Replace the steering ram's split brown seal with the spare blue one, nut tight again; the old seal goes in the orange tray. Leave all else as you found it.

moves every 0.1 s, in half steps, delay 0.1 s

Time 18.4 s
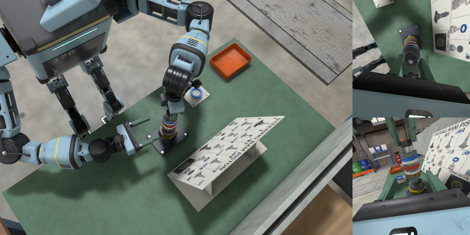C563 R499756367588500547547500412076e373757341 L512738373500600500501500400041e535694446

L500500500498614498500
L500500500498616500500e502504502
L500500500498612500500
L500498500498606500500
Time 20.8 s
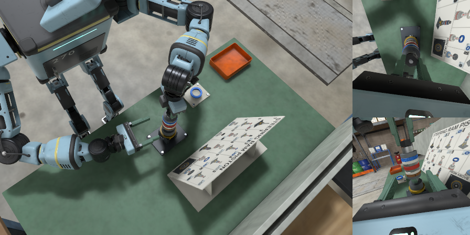C563 R499756367588500547547500412076e372757341 L512738373500600500558500418029e535693447

L502500498502380502500
L502500498502380502500e500492502
L502500498502378502500
L502500498502378502500
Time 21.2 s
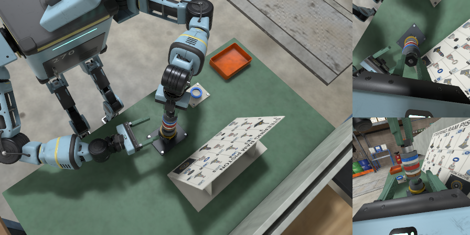C563 R499756367588500547547500412076e373757341 L512738373501600500600499493029e535692447

L502500498501378504500e498488500
L502500498501378504500
L503500496500378502500
L503500496500378502500
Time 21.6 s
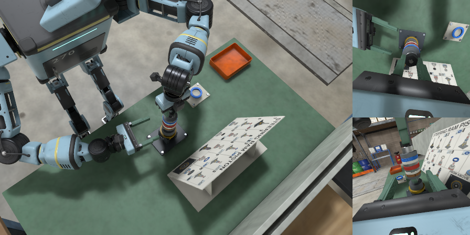C563 R499756367588500547547500412076e373757341 L512738373501600500568499574029e535690447

L502500498500380502500e499488504
L502500498500378502500
L502500498500378502500
L502500498500380502500e498486502
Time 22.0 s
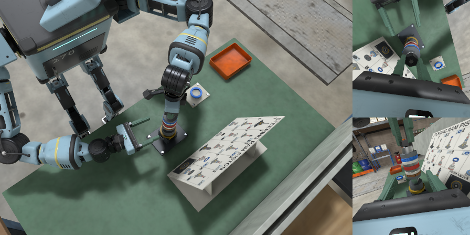C563 R499756367588500547547500412076e372757341 L512738373501600500485500599029e534688447

L502500498500388502500
L502500498500406502500
L502500498500446502500
hold
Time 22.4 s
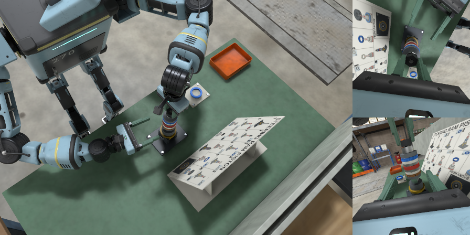C563 R499756367588500547547500412076e373757342 L512738373501600500429500570029e534686447

hold
L502500498500500502512
hold
hold
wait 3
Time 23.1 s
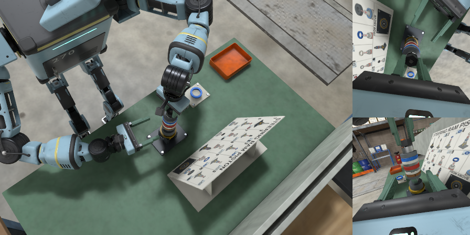C563 R499756367588500547547500412076e373757341 L512738373501600500428501569035e534686447

hold
hold
hold
L500500502500530500500
L500500500500572500500
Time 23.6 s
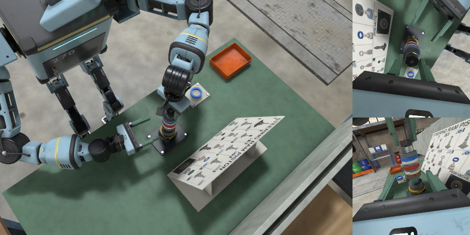C563 R499756367588500547547500412076e373757341 L513738373500600500429500571041e534686447

L500500500498602500500e502506500
L500500500498614500500
L500500500498618500500
L500500500500622498500e500508498
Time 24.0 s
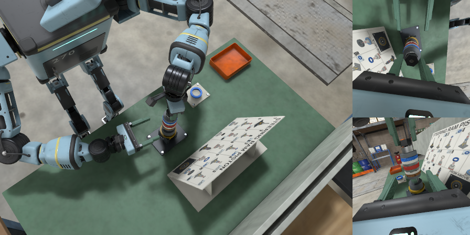C563 R499756367588500547547500412076e373757341 L512738373500600500497500600041e535689447

L500500500500622498500
L500500500498620500500
L500502500498618500500e502508500
L500500500498620498500
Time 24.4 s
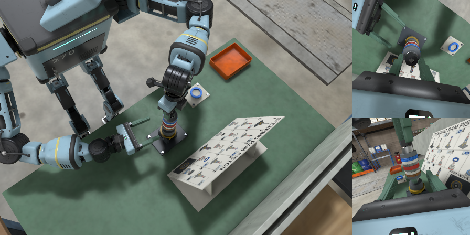C563 R499756367588500547547500412076e372757341 L513738373500600500576500565041e535691447

L500498500500620498500
L500500500500622498500e500508498
L500500500498622500500
L500500500498620500500e502504502
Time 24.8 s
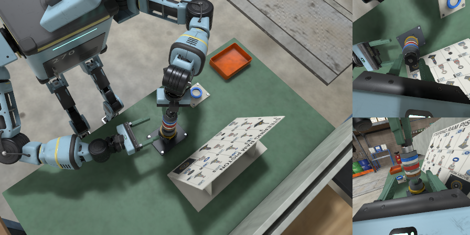C563 R499756367588500547547500412076e372757341 L512737373500600500598500480041e535692447

L500500500500618498500
L500500500500616498500
L500502500500614500500e500508498
L500500500498614500500
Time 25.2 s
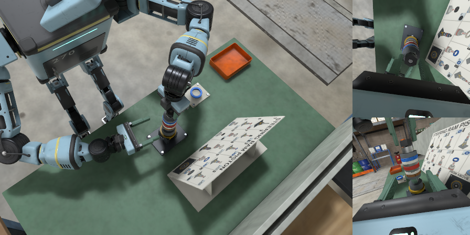C563 R499756367588500547547500412076e373757341 L512738373500600501548500412041e535694446

L500500500498614500500e501500504
L500500500498616498500
L500500500498614498500
L500502500500616500500
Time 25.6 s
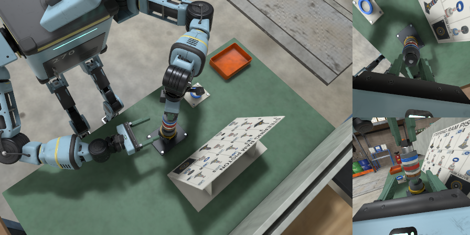C563 R499756367588500547547500412076e372757341 L512737373500600500466500406041e535695446

L500500500500614500500e500502500
L500500500498608500500
L500500500498588500500
L500500500500548500500
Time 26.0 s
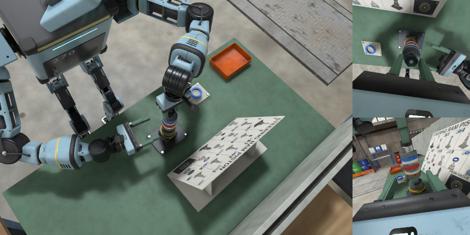C563 R499756367588500547547500412076e373757341 L512738373500600500408500460041e535696446

hold
hold
L500500500500500500460
hold
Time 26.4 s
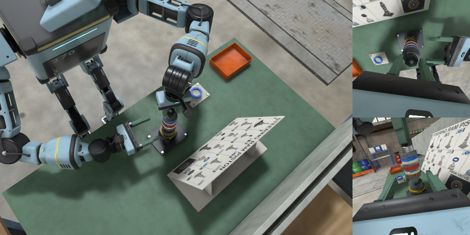C563 R499756367588500547547500412076e373757341 L512738373500600500404500472039e535696446

hold
hold
L502500500500496500500
L502500500500464500500
